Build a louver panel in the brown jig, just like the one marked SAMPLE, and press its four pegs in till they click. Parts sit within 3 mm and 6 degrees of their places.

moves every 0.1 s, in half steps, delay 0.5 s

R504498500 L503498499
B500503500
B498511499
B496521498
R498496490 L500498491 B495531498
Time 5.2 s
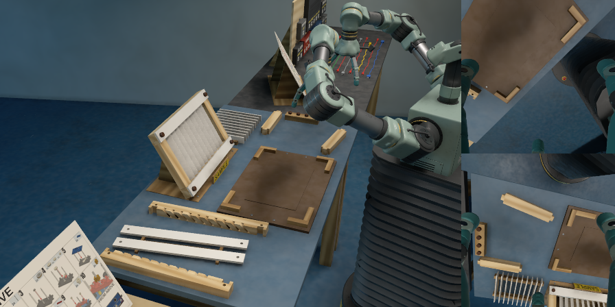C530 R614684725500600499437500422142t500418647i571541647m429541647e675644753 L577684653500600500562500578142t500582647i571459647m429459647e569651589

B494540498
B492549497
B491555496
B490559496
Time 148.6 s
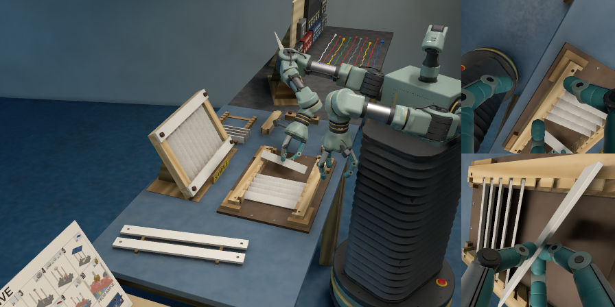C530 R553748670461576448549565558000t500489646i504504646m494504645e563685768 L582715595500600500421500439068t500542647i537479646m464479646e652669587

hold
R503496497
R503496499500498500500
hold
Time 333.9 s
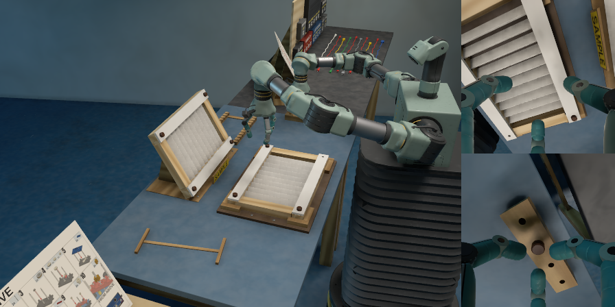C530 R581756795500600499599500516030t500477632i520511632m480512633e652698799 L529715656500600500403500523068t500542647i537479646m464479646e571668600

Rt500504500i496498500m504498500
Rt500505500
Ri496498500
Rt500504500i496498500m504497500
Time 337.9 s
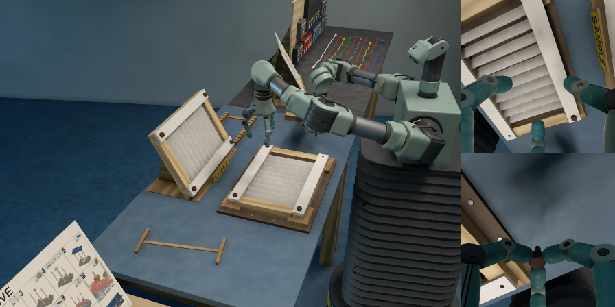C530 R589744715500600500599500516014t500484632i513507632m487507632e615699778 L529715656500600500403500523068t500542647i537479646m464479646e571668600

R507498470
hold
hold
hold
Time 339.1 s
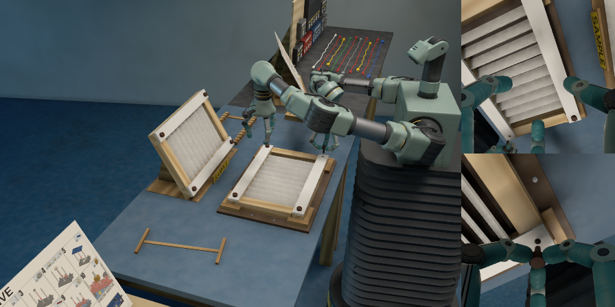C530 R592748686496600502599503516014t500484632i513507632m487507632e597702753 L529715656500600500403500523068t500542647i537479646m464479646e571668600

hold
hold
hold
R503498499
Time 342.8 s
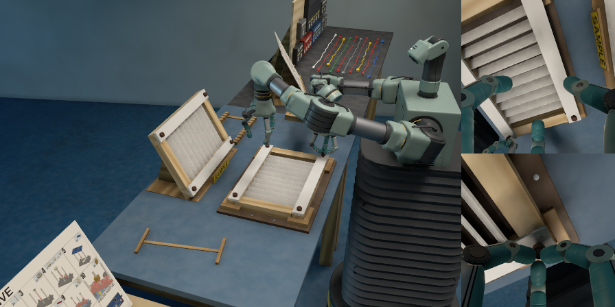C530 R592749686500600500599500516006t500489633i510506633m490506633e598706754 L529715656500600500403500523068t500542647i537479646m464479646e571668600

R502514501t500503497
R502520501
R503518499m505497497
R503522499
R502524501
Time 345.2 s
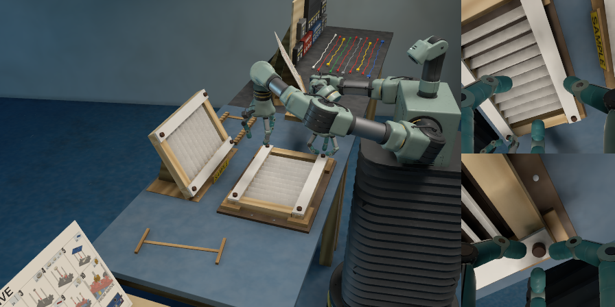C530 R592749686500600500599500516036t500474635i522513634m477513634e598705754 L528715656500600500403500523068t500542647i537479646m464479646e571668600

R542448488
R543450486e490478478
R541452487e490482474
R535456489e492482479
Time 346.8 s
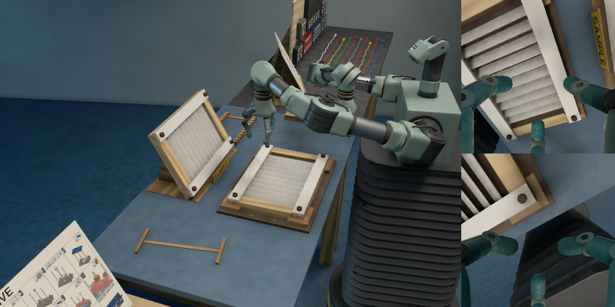C530 R606726681500600500599500516050t500467634i529517634m472516634e593691745 L529715656500600500403500523068t500542647i537479646m464479646e571668600

hold
hold
hold
hold
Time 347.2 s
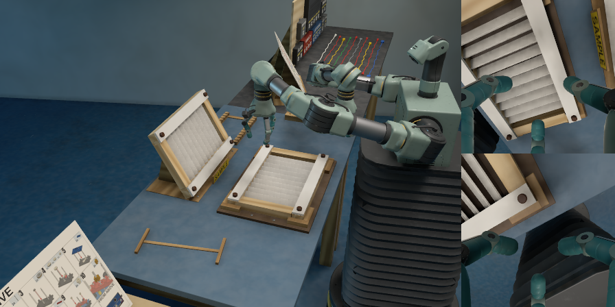C530 R606726681500600500599500516050t500467634i529517634m472516634e593691745 L529715656500600500403500523068t500542647i537479646m464479646e571668600

done
